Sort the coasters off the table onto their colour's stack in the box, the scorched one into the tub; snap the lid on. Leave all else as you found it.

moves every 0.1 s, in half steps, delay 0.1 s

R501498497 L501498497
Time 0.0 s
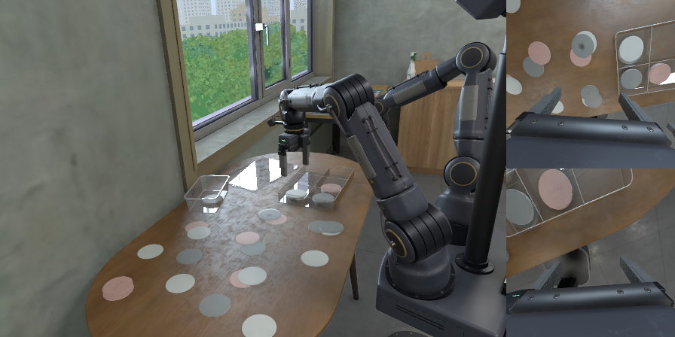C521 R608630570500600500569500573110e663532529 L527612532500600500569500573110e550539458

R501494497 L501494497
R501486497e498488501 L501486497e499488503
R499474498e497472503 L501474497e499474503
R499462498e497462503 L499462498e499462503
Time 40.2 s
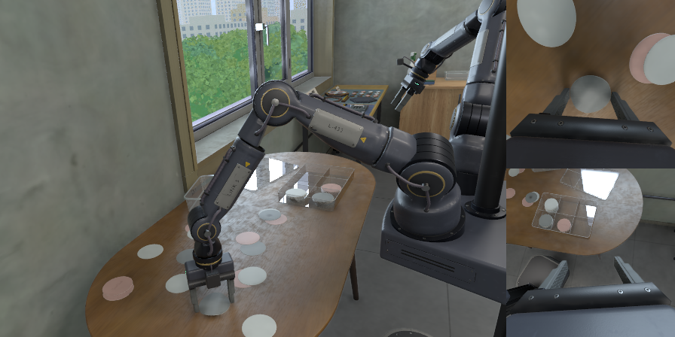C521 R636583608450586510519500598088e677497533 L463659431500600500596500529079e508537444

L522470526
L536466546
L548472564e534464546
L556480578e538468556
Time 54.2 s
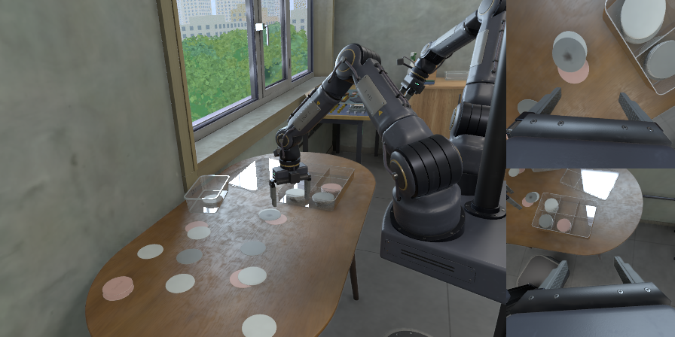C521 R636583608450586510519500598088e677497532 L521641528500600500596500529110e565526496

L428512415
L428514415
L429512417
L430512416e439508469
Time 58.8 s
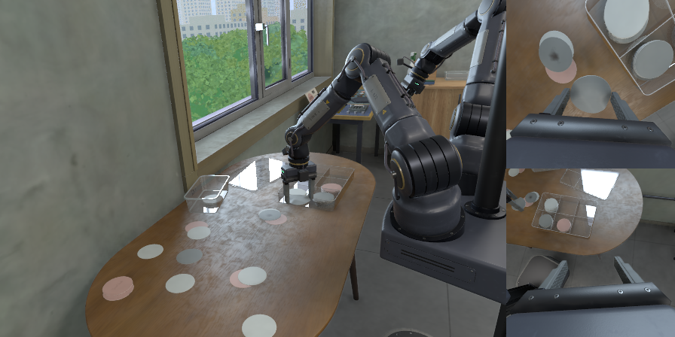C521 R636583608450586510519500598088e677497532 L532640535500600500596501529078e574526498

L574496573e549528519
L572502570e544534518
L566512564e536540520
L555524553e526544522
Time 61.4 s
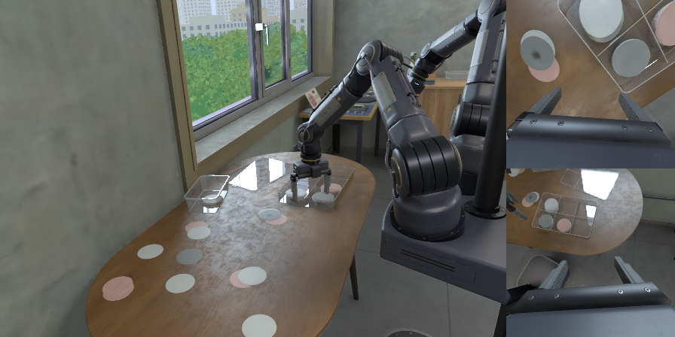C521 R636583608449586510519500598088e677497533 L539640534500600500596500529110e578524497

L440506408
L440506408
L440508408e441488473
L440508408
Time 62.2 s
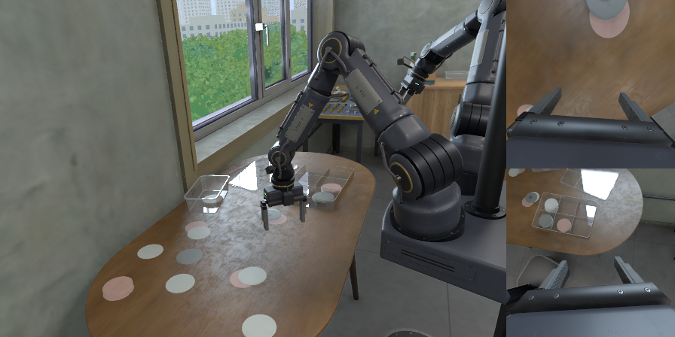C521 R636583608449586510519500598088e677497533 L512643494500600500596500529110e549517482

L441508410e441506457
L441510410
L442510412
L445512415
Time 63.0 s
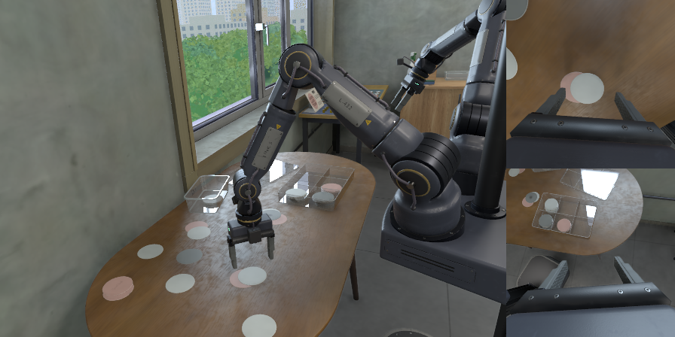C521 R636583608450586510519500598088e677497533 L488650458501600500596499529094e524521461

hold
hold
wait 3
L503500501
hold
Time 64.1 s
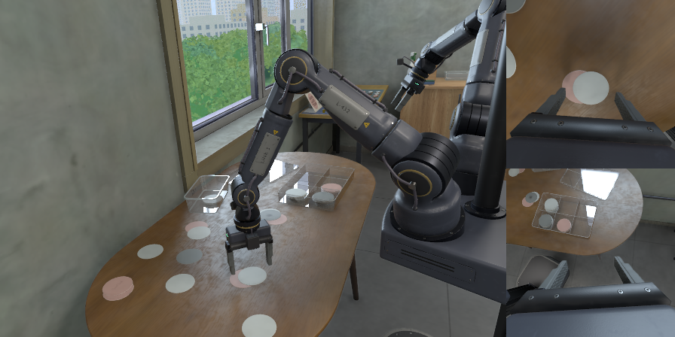C521 R636583608450586510519500598088e677497533 L487652457500600500596500529094e522523460

L502526499
L501522497501498502500
L502516499
L502510499
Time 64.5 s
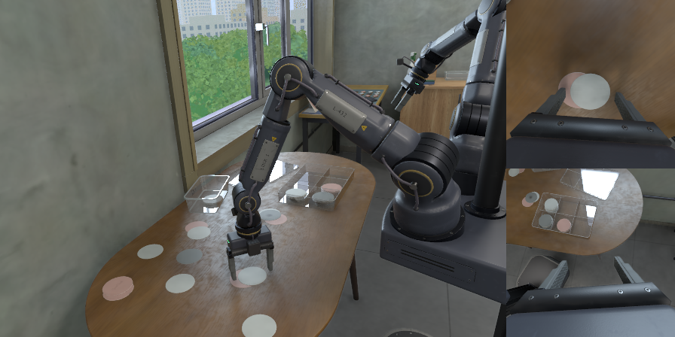C521 R636583608450586510519500598088e677497533 L487657457500600500596500529094e519527460

L501506497
L501506497
hold
L501506497499500498485
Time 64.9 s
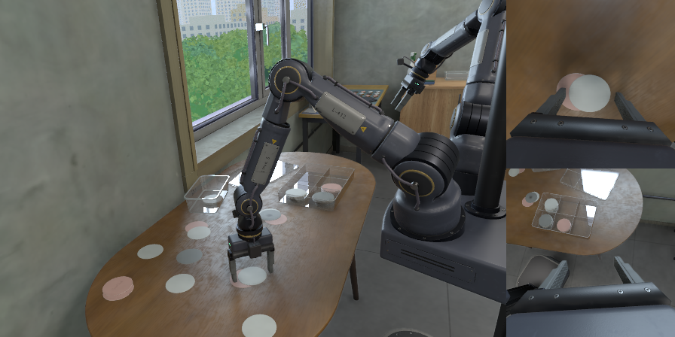C521 R636583608450586510519500598088e677497533 L488658457499600500596501530094e518528460

hold
hold
hold
hold
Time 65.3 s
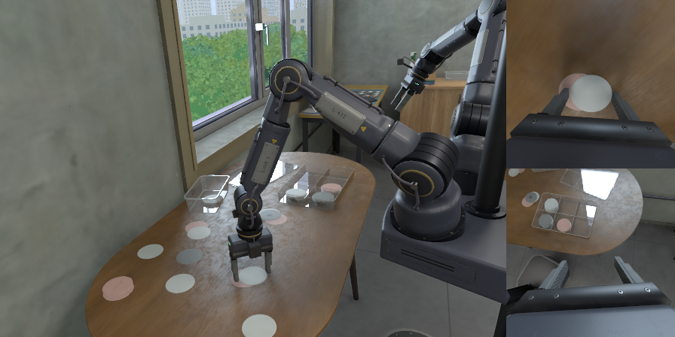C521 R636583608450586510519500598088e677497533 L487658457499600499596501530080e519528461

hold
L505494502
L508484510
L513472531
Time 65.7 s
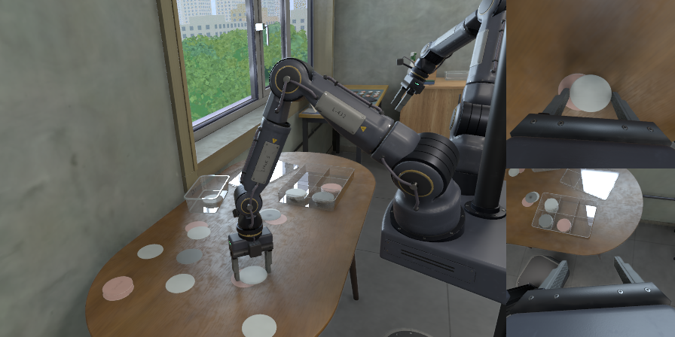C521 R636583608450586510519500598088e677497533 L488658458499600500596501530080e519528461

L522466554e541478541
L530468576e552482556
L536476591e556490561
L538480597e558496562
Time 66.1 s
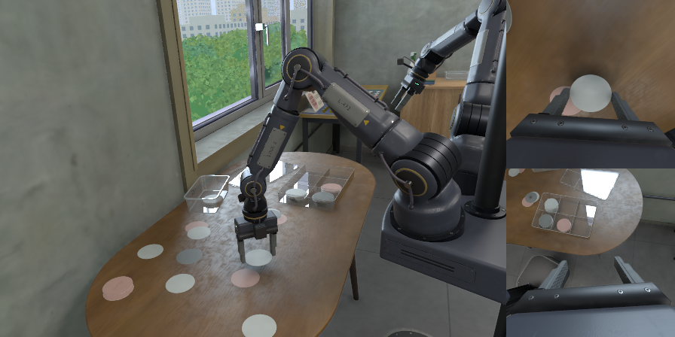C521 R636583608450586510519500598088e677497533 L493651472500600500596500530080e527523468

L537482595e559500558
L538484597e560502555
L537484595e558506552
L537482595e559506547
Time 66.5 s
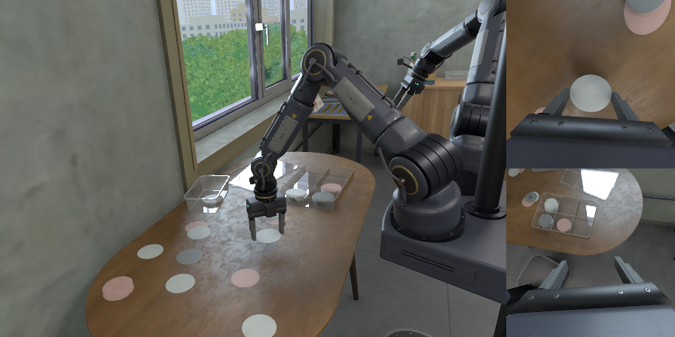C521 R636583608450586510519500598088e677497532 L501648493500600500596500530080e541523481

L537482595e556510542
L538482597e556514540
L538484597e552518537
L538484597e547522535
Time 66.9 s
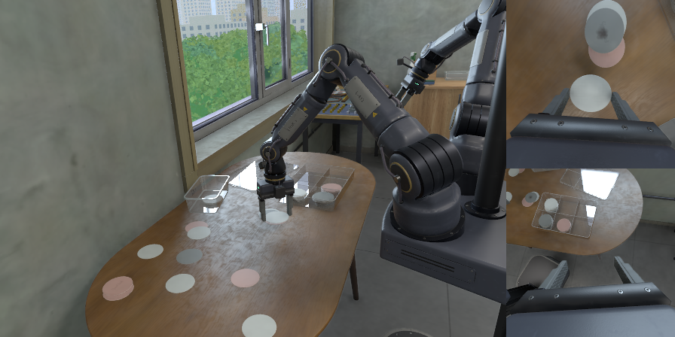C521 R636583608450586510519500598088e677497533 L510644514500600500596501530080e553525491

L537482595e544524532
L537484593e538528530
L537486593e533532527
L538488597e529538527
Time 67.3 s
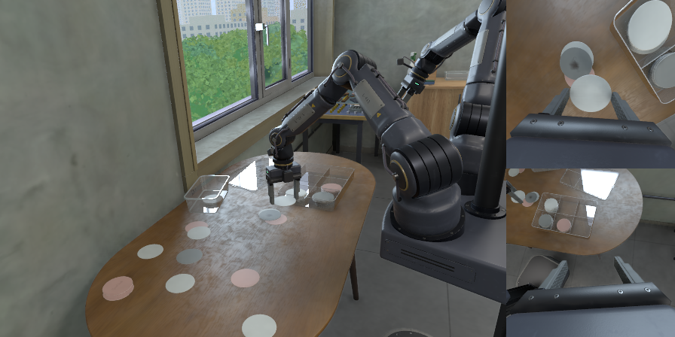C521 R636583608450586510519500598088e677497533 L518641536500600499595501530080e564530498

L537492595e522546528
L536496596e515554526
L536500598e509564527
L534512586
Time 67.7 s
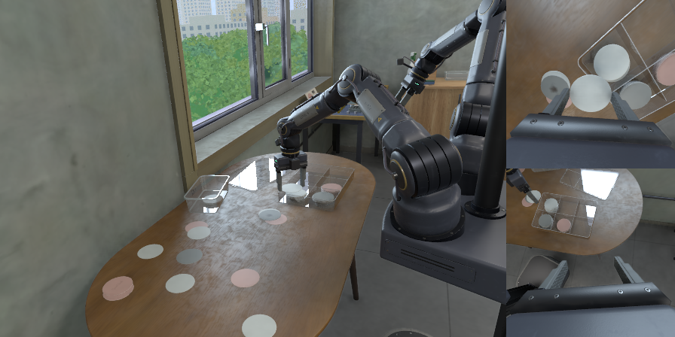C521 R636583608450586510519500598088e677497532 L526639558500600499596501530080e569540504

L528524573
L517538545
L508548518
L502540504
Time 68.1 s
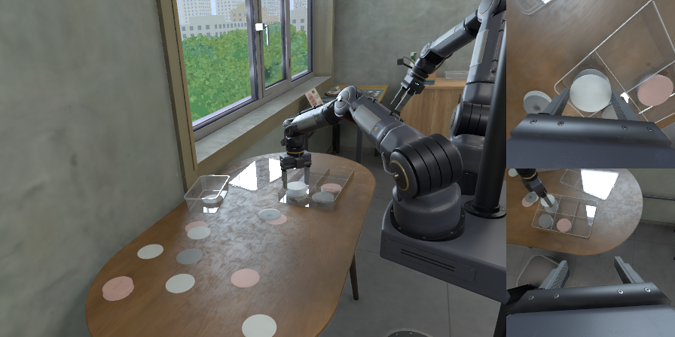C521 R636583608450586510519500598088e677497532 L532646571500600499595501530080e568555509

L500526500502502499508
L498512496
hold
hold
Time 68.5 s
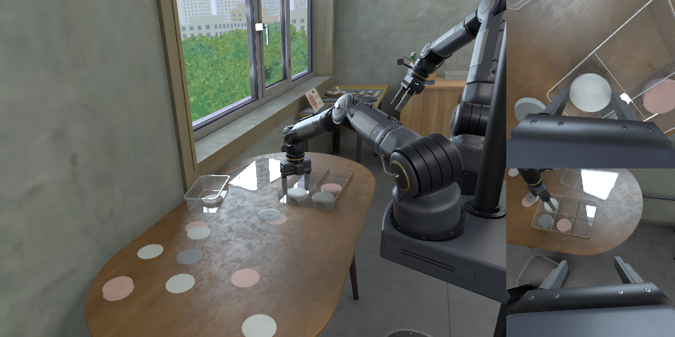C521 R636583608450586510519500598088e677497532 L532652572500600500596500529080e567561509

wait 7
L498498496
hold
hold
L501498497
L501496497
L501480497
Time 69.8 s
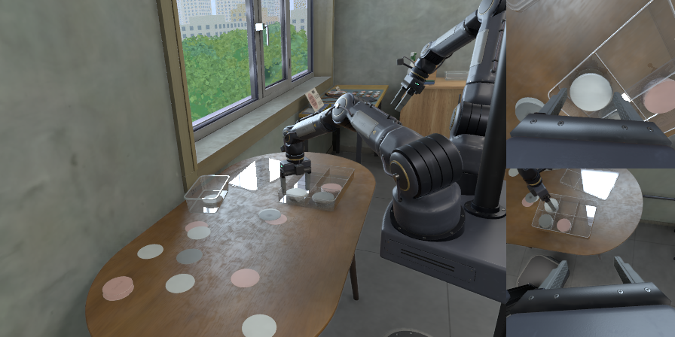C521 R636583608450586510519500598088e677497532 L532651571500600500596500529088e567560509

L500464496
L496450484
L487448469500500500522
L475460441e509436485
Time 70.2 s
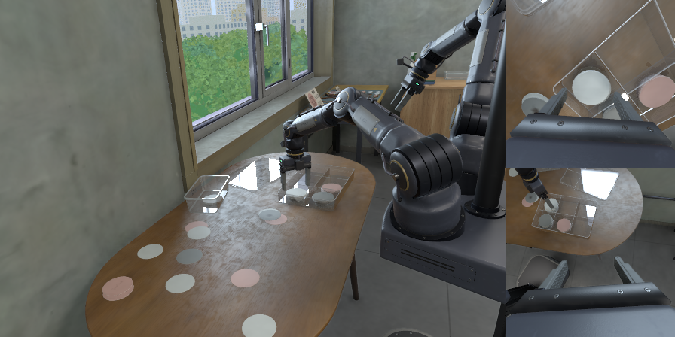C521 R636583608450586510519500598088e677497532 L531645570500600500596500529088e568554508

L464478413
L460490400
L458496394
L458502398
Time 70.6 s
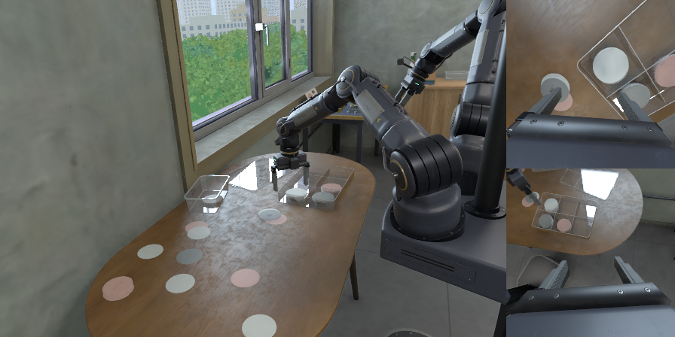C521 R636583608450586510519500598088e677497532 L524639554500600500596500529110e568539503

L456504395e474462474
L456506395
L457506397
L456508395
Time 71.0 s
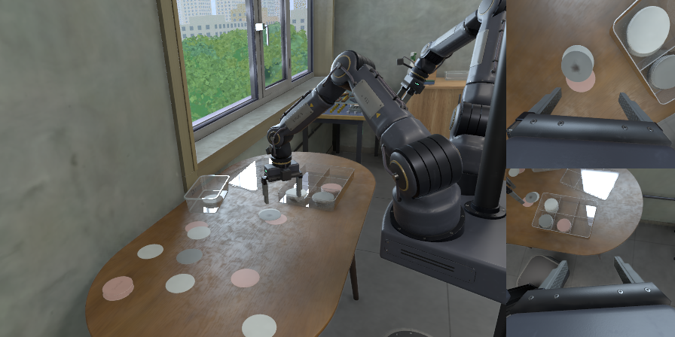C521 R636583608450586510519500598088e677497533 L515640532500600500596500529110e562529497

L456508395
L458508398e456482466
L458508398e455486465
L457508397e448488459
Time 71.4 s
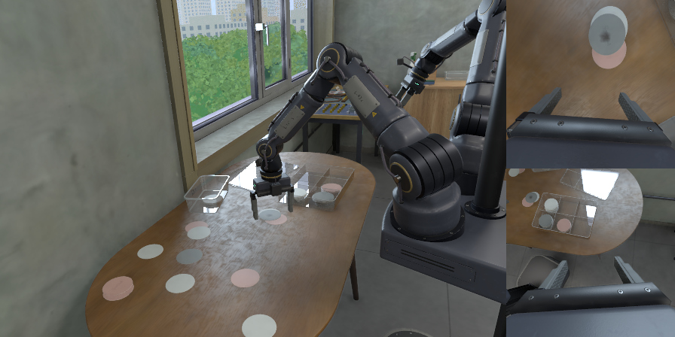C521 R636583608450586510519500598088e677497533 L505642509500600500596500529110e551523489

L457508397
L456508395
L457508397
L457508397
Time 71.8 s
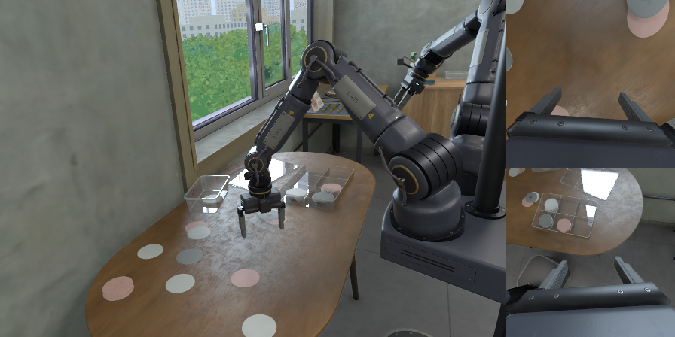C521 R636583608450586510519500598088e677497533 L495644487500600500596500529110e539521478

L458510400e452504448
L459514402e453510450
L462518408e453514450
L472524434e461518464
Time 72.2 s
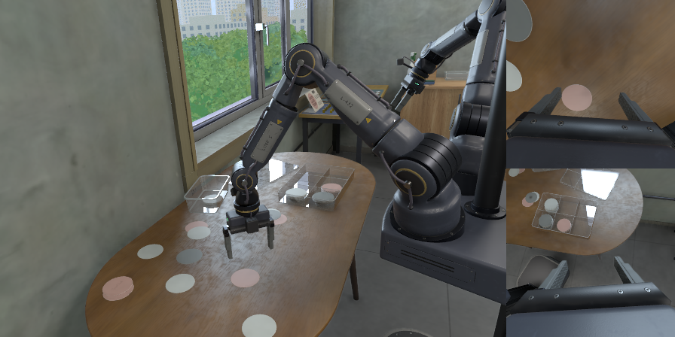C521 R636583608450586510519500598088e677497533 L486647465500600500596500529110e527521466

L485526463
L496516484
hold
hold
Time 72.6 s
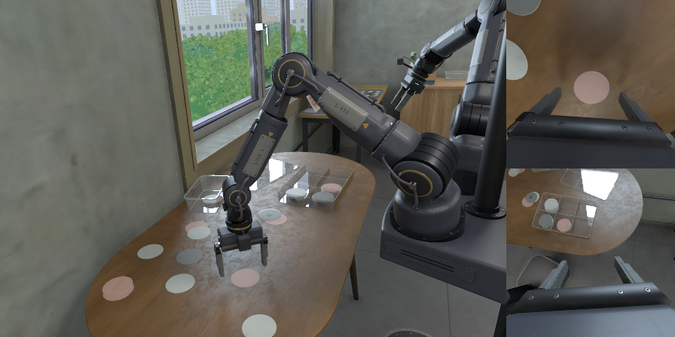C521 R636583608450586510519500598088e677497533 L482652456500600500596500529110e520525460

hold
L499500498
hold
L502508499
L504520500
L504528500501500502500
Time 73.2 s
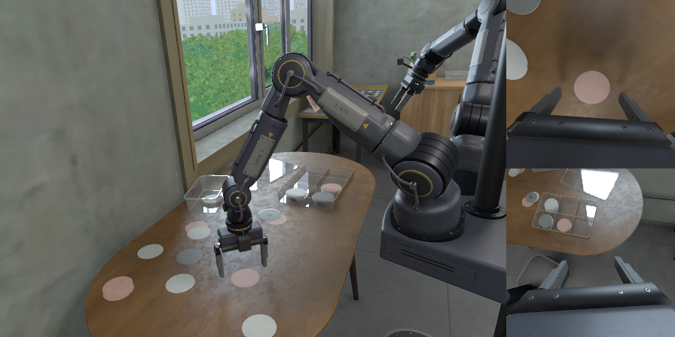C521 R636583608450586510519500598088e677497533 L482652455500600500596500529110e520526460

L503526501
L502520499
L502514499
L502508499
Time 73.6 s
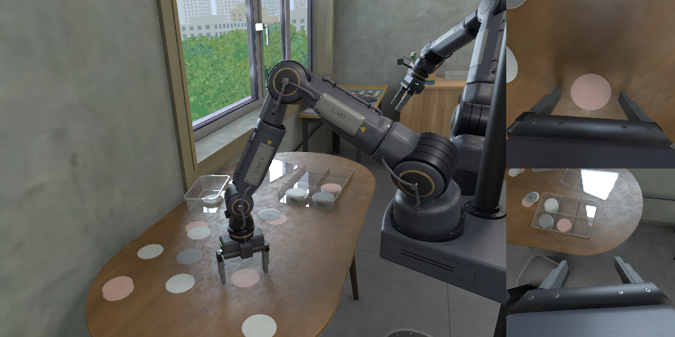C521 R636583608450586510519500598088e677497533 L482658456500600500596500529110e518529460

L499506498
L499506498500498500469
hold
hold
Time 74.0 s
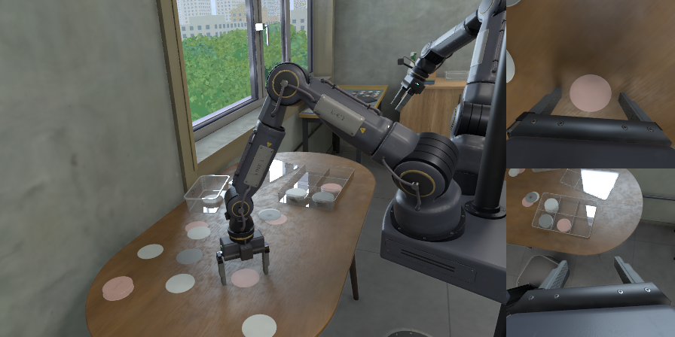C521 R636583608450586510519500598088e677497533 L482659456500600500596500529110e517530460

hold
hold
hold
L502506499500500500497
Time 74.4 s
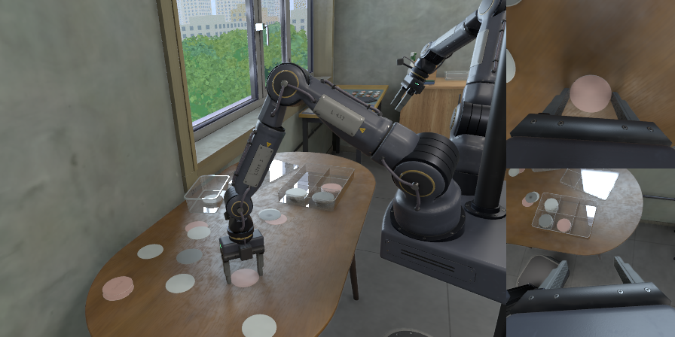C521 R636583608450586510519500598088e677497533 L482659456500600500596500529079e517530461

hold
hold
L504496500
L508484508
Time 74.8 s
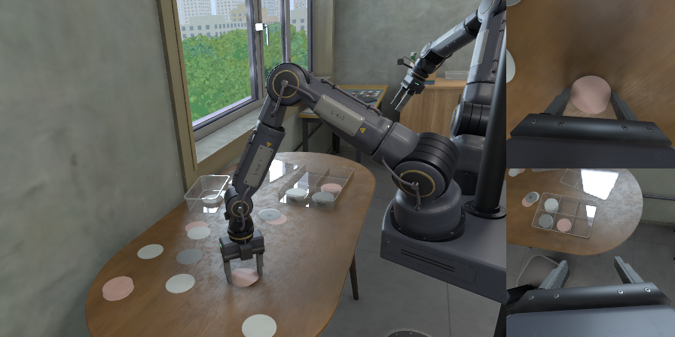C521 R636583608450586510519500598088e677497533 L482659456500600500596500529077e517530461

L519470525
L532464545
L547470565
L555476581e558478556
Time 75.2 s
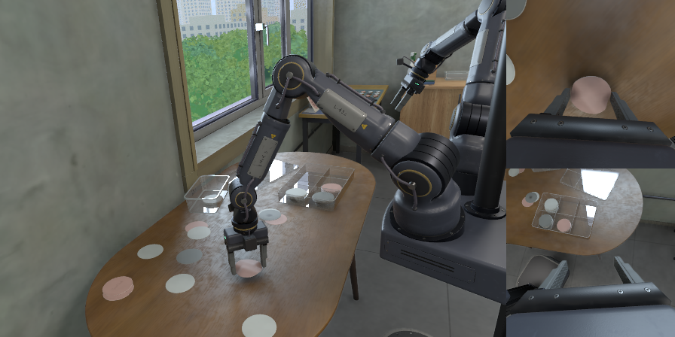C521 R636583608450586510519500598088e677497533 L486654461500600500596500529077e522526464

L559482584e562486561
L559484584e562488556
L557482585e563490552
L560482586e566492550
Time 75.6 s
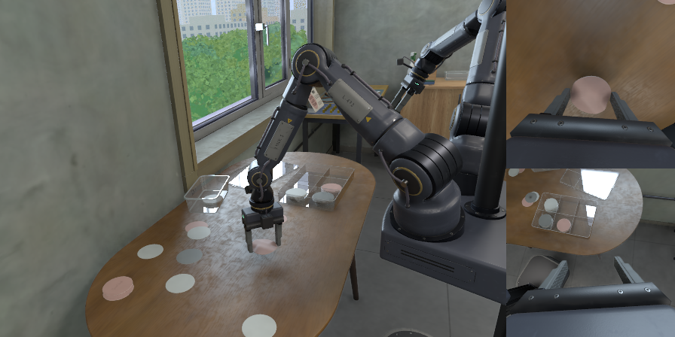C521 R636583608450586510519500598088e677497533 L498649480500600500596500530077e536522476

L559484584e567496546
L558484582e567500541
L559484584e570502538
L557484585e569504536
